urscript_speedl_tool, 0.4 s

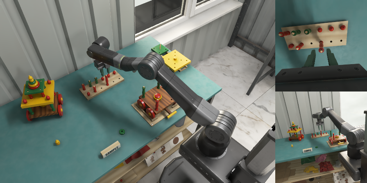R -203 1004 1018, 0 100 0, 79 0 61, 33. Base. Camera 1131, 0 76 65, 100 0 0

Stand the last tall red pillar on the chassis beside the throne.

speedl(in_tool([0.001, 0.003, 0.126, 0.00, 0.00, 0.00]), a=5)
rq_move(179)
set_base([0.000, 0.000, 0.000])
